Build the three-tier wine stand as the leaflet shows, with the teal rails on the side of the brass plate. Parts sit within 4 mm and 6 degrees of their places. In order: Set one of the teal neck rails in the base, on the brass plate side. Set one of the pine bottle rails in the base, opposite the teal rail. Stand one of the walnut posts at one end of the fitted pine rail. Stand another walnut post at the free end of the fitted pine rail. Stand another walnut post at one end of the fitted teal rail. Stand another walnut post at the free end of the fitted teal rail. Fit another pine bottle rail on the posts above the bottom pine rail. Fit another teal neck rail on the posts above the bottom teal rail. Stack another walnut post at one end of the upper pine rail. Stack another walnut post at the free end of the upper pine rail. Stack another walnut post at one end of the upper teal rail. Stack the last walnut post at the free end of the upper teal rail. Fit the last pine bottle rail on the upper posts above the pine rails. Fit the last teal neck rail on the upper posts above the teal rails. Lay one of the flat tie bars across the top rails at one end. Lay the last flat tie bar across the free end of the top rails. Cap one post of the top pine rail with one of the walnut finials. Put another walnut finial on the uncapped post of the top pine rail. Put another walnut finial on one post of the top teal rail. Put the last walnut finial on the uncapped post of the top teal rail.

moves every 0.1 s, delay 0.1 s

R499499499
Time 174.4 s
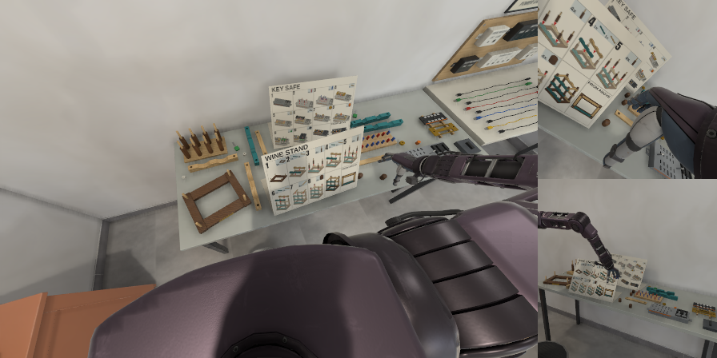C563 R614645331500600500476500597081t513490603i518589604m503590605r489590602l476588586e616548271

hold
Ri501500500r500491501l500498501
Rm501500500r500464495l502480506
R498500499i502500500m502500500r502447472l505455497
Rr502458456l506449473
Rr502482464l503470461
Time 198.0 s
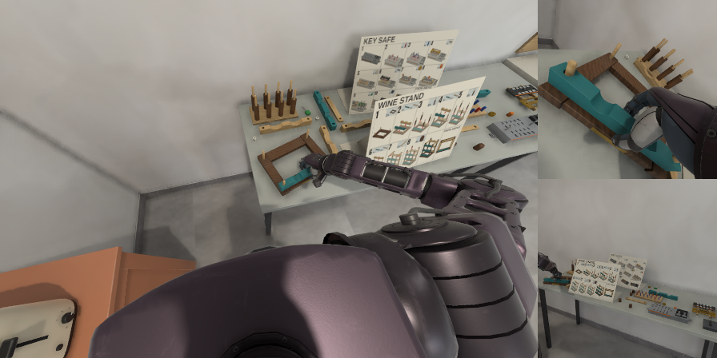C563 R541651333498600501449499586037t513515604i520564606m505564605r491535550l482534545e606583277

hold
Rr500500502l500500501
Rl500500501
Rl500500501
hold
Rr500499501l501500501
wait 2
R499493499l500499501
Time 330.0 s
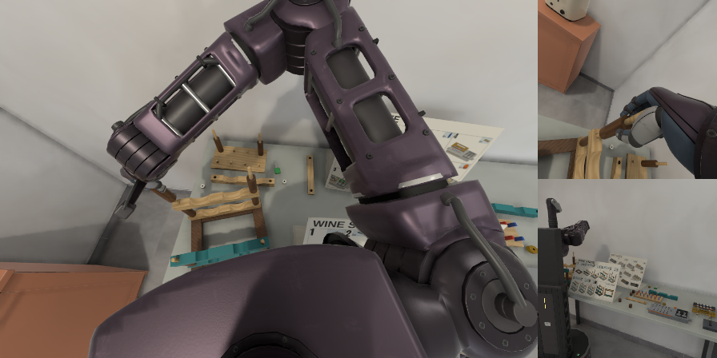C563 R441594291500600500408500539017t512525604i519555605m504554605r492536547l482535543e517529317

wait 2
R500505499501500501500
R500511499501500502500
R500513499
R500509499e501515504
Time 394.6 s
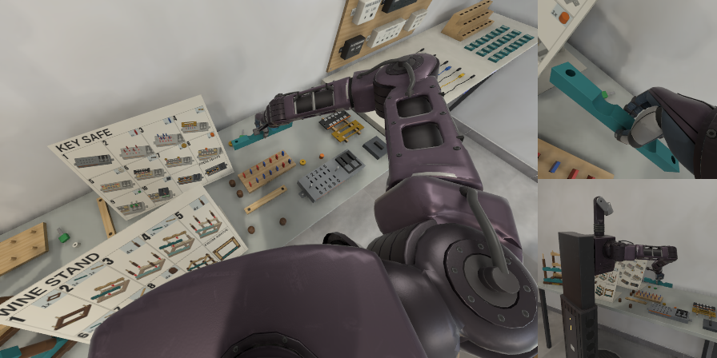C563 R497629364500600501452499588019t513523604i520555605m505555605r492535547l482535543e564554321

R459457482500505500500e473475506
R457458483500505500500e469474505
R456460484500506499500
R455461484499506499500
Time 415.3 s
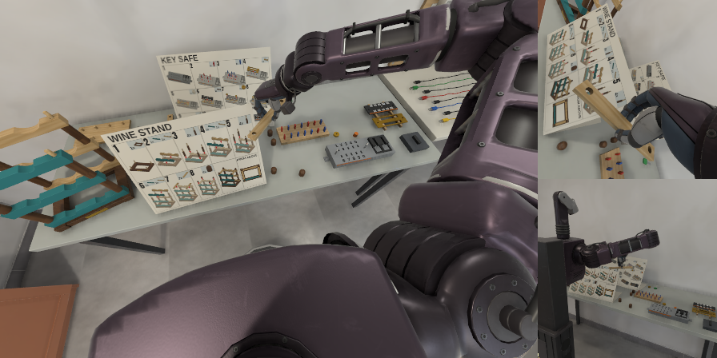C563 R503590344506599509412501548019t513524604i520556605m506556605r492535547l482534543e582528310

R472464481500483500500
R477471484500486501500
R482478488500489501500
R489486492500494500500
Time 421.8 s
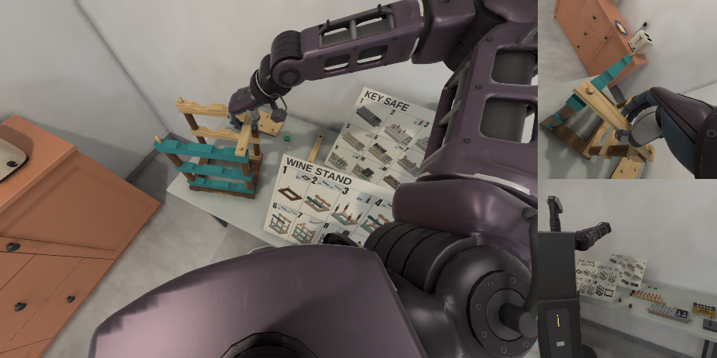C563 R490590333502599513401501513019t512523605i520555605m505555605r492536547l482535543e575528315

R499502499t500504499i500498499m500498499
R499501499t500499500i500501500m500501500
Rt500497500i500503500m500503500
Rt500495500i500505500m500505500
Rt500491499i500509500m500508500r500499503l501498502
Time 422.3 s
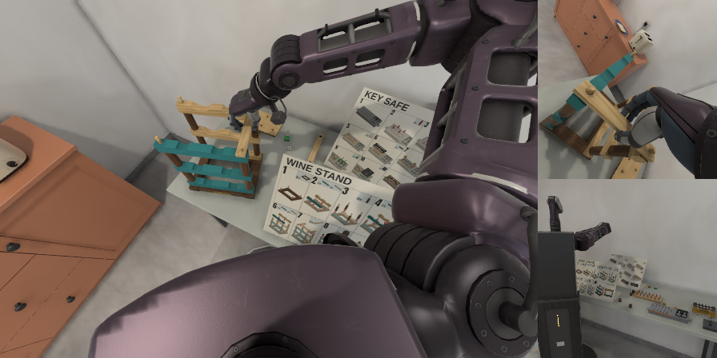C563 R490591333502599514401501513023t512521605i520557605m505557605r492536547l482535543e575528315

Rt501494500i500506501l501498503
Rr500499506l500499504
Rm500501500r500499503l500499503
hold
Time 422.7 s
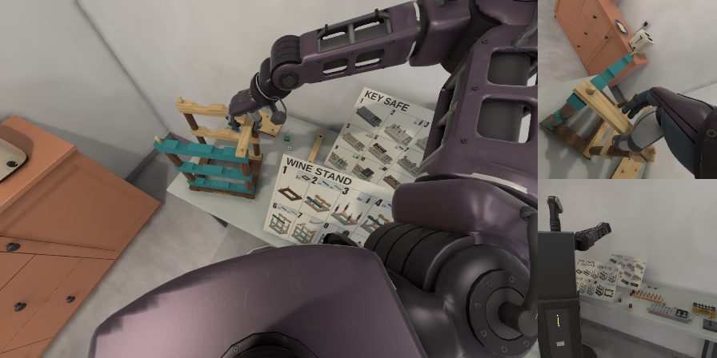C563 R490591333502599513401501513038t513514604i520565606m505565605r492535550l482533546e575528315

Rr500500502l500500501
Rl500500501
Rr500500502l500500501
Rr500500502l501500501
Rl501500501
Rl500500501
Rl500500501
hold
R499496499
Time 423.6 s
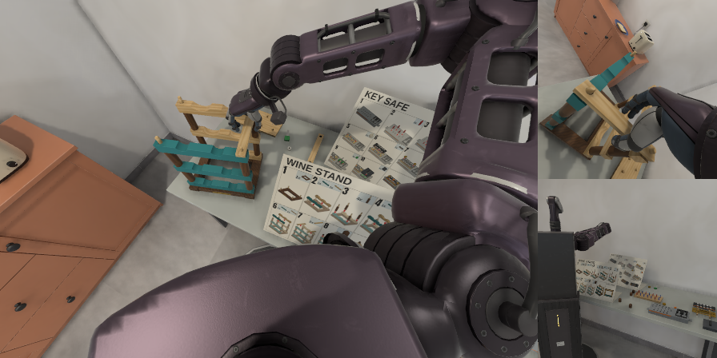C563 R490591333502599513401501513038t513514605i520564606m505565605r492534555l482533550e575528315

R499490499
R507484500500501500500
R520480502500502500500
R534486506500503500500
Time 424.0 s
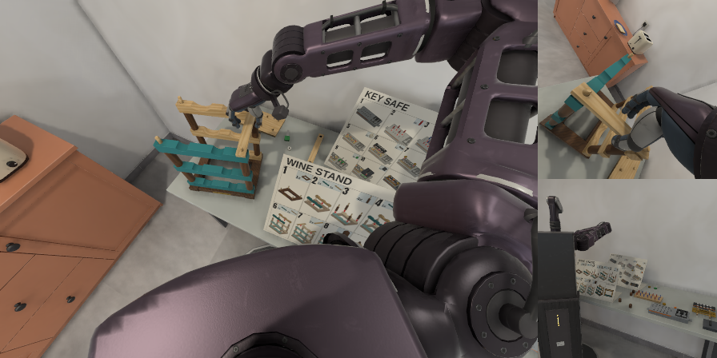C563 R492587334502599513401501514038t513514605i520564606m505565605r492534555l482533550e576527314

R545498510500504500500e538508478
R549513514499505500500e538516478
R548525516499506500500e533521480
R544533516499506500500e527523483
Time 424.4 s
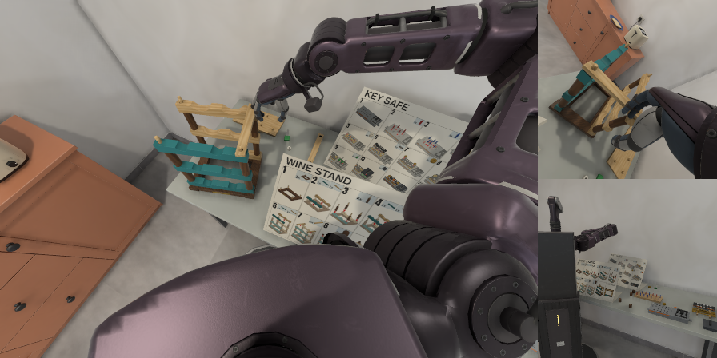C563 R508587339502599513402500519038t513514605i520564606m505565605r492534555l482533550e589530307

R540538515500505499500
R538541515500505499500
R536543515500505499500
R534544514500506500500
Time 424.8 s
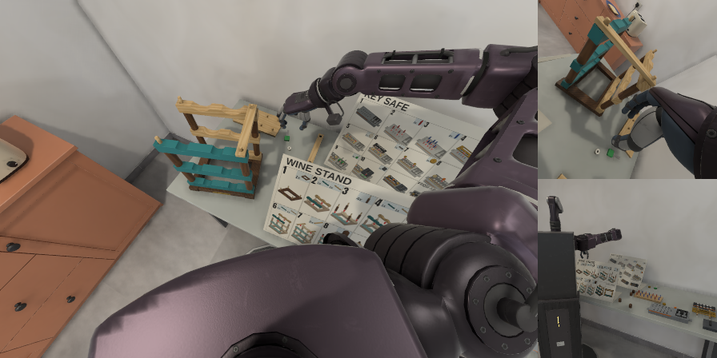C563 R524602345504599512404500526038t513514605i520564606m505565605r492534555l482533550e598539301

R533546513500506500500
R532547513500505500500
R531548512500505499500e502517499
R529547512501505499500e498518502
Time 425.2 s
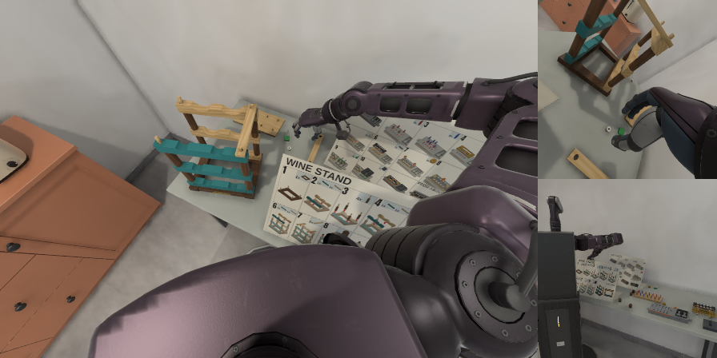C563 R537620350504599511406500533038t513514605i520564606m505565605r492534555l482533550e601547299

R528548511501505500500e498521501
R525547510501504500500
R520542508500504500500
R513535505
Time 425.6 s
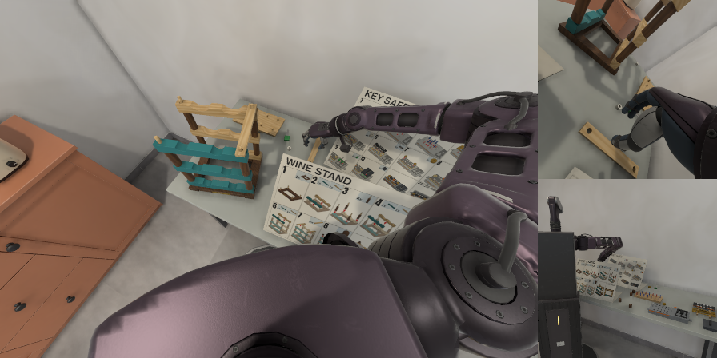C563 R547638355505599511408500539038t513514605i520564606m505565605r492534555l482533550e600555299

R507528502
R502519500
R500511500
R499505499
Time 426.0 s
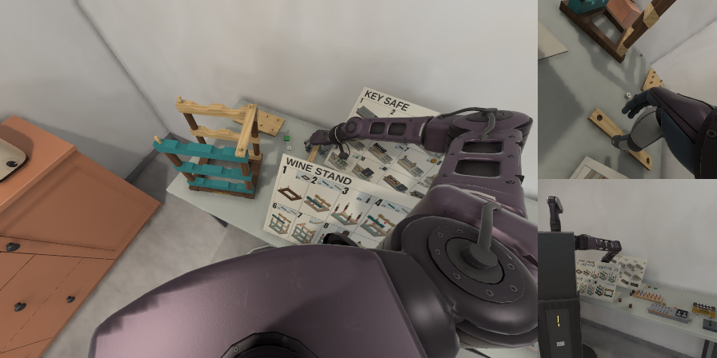C563 R550649356505599510408500540038t513514605i520564606m505565605r492534555l482533550e598563300

hold
hold
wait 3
R498505499
R498511499501501500500t500501500i500498499
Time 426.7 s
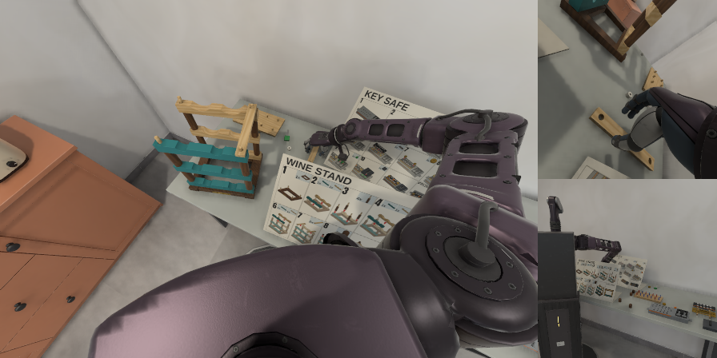C563 R550649356505599511408500540038t513514605i520564606m505565605r492534555l482533550e597564300

R498515499t500506499i500496499m500498500r500500499
R499515499t500503500i500497500m500497500r500499500
R499513499t500504500i500498500m500498500
R499511499t500503500i500496500m500496500
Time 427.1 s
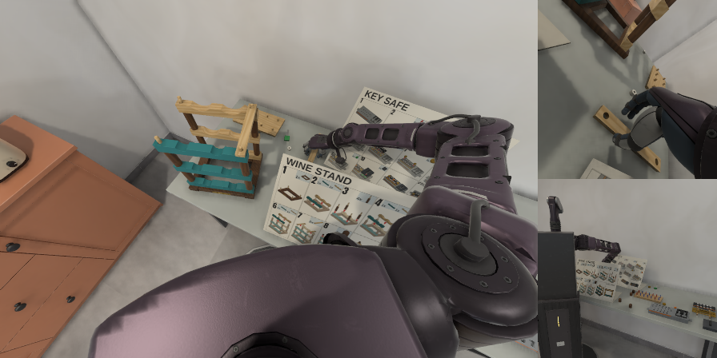C563 R550655356505599511409500541032t513517604i520561605m505563605r492534555l482533550e596568300

R499507499t500504500i500495500m500496500
R499505499t500504500m500495500
Rt500504500i500496500m500495500
Rt500504500i500495500m500496500
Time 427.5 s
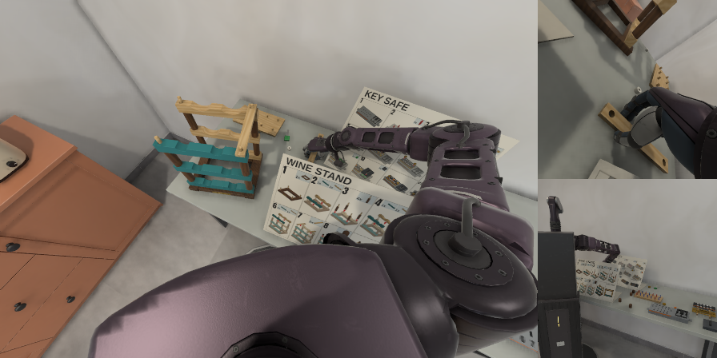C563 R550658356505599511409500541024t513521604i520557605m505558605r492533555l482533550e595571300

Rt500499500i500501500m500495500
Rt500504499i500498499m500499499
Rt500510497i499496498m500497498r500501498l500501498
Rt501516495i499493498m500495497r500500497l501500498
Rt501515496m500494498l501500498
Rr500500498l501500498
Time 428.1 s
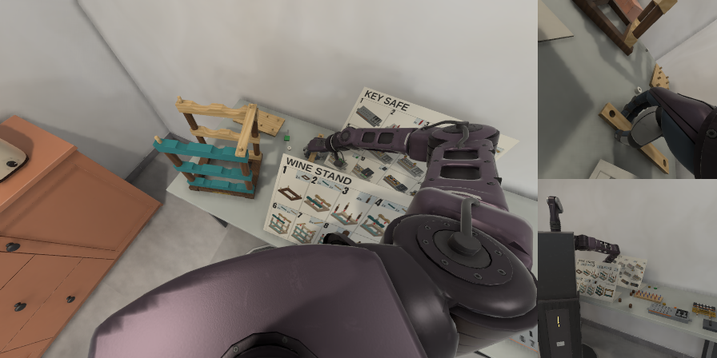C563 R550658356505599512409500541020t513523604i520555605m505556605r492534554l482533548e595571300

Rr500500498l500500498
Rm500493498r500500498l500500498
hold
R499496499t501513496i499492498r500500498l500500498
R499490499
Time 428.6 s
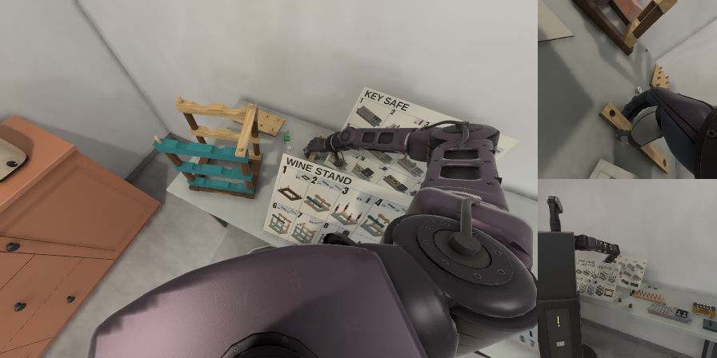C563 R550658356505599511409500541019t513524604i520556605m506556605r492533551l482533546e595571300

R497478499e505481502
R493466498500499500500i499493498r500501498l500501499e507471502
R486456496500497500500
R479450493500495500500
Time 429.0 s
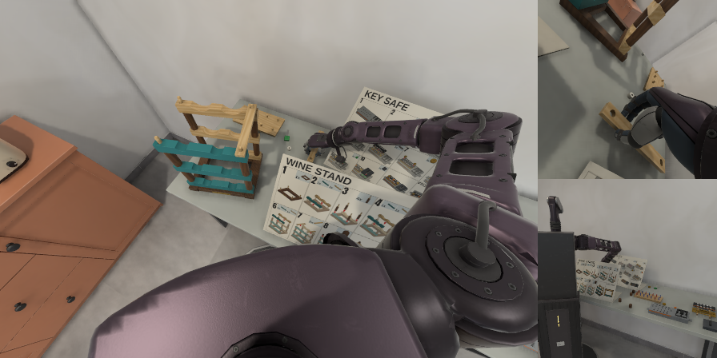C563 R548649355505599512408500540019t513523604i520555605m506556605r492534548l482534544e596564301

R473446491499494500500
R469445490499494500500r499501499l500501499
R467447489500495499500
R466448489500494500500
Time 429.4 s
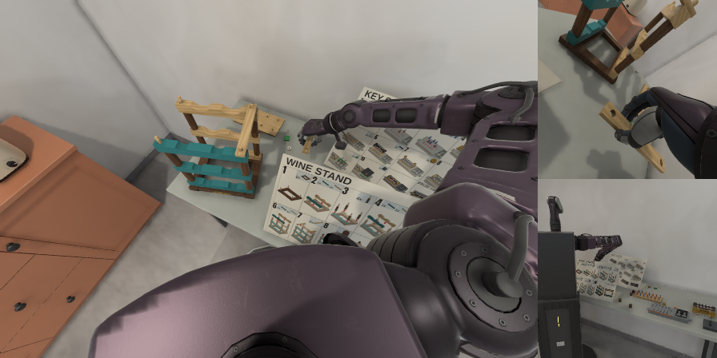C563 R539629352504599512406500533019t513523604i519555605m506556605r492535547l482535543e598552301

R465449489500494500500
R464450489499494500500
R462451489500495500500
R461452489500495500500
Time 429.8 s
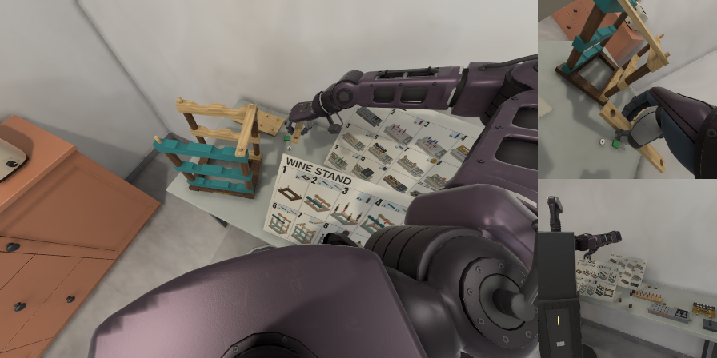C563 R526610348504599512403500526019t513523604i519555605m506556605r491535547l482535543e597543302

R459453489500495500500
R458455488500496500500
R455457488500496500500
R454460488500497500500e471473514
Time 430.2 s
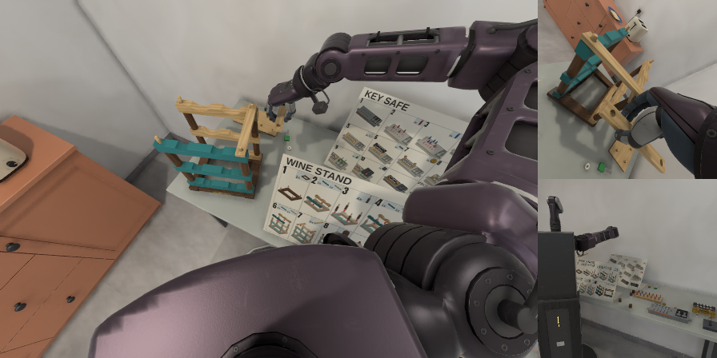C563 R510592344503599513402500521019t513523604i519555605m506556605r491535547l482535543e591535306

R451463488500497500500e467472514
R449466488e461473514
R446470487e458476513
R445474488500499501500e455477511
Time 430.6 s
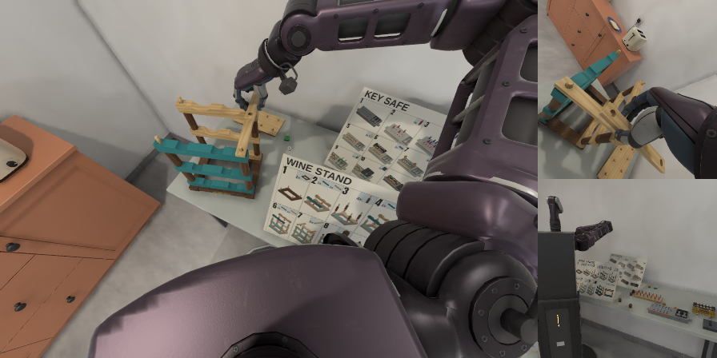C563 R492578340503599513402501517019t513523604i519555605m506556605r491535547l482535543e578525312

R443479488
R441484488
R439490488
R439496489e442492504
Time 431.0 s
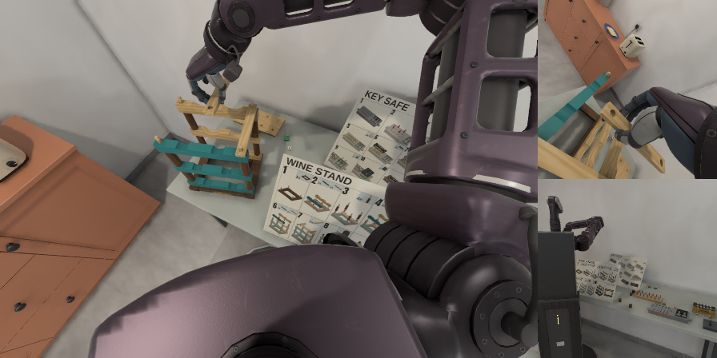C563 R470571335503599512401500517019t513523604i519555605m506556605r491535547l482535543e559517316

R439503490e442497502
R439508490e441503500
R444513491500499500500t502513497m499493497r500501500e446509499
R451516493
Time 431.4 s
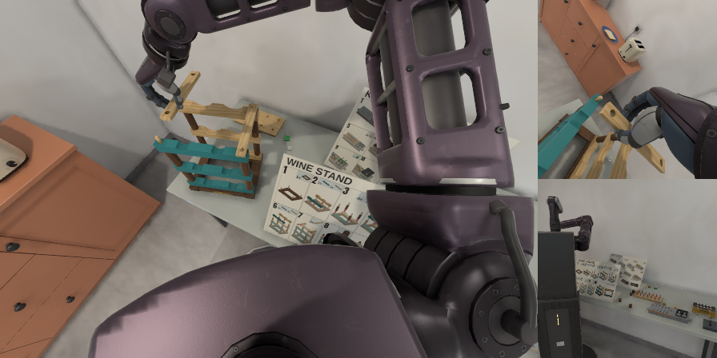C563 R447572331503599512401501516019t513523604i519555605m506556605r491535547l482535543e537515317

R465518496501499501500
R479519497
R491516499
R498511499
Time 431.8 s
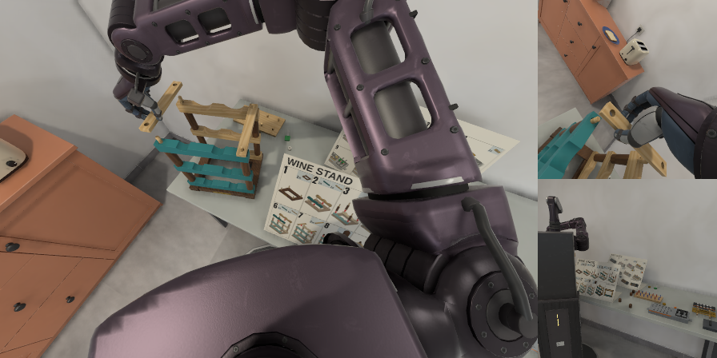C563 R435579330502599512401501515019t514523604i519555605m505555605r491536547l482535543e523520316

R500506499
hold
hold
hold
